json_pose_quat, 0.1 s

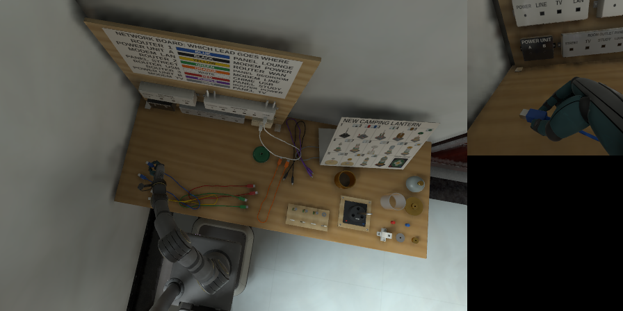R 452 386 62, 28 72 -64, 93 -36 0, 4, tips 13 28 103, 13 50 104, 6 37 53. Base. Camera 321 -19 1356, 19 2 -98, 18 -98 1
{"arm": {"position": [0.452, 0.386, 0.062], "rotation": [0.239, -0.748, -0.511, -0.350], "gripper": 0.004, "thumb": [0.013, 0.028, 0.103], "index": [0.013, 0.050, 0.104], "middle": [0.006, 0.037, 0.053]}, "base": [0.000, 0.000, 0.000]}

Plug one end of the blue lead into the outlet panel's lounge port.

{"arm": {"position": [0.487, 0.334, 0.066], "rotation": [0.201, -0.797, -0.430, -0.373], "gripper": 0.000, "thumb": [0.015, 0.044, 0.097], "index": [0.016, 0.035, 0.098], "middle": [0.006, 0.038, 0.052]}}
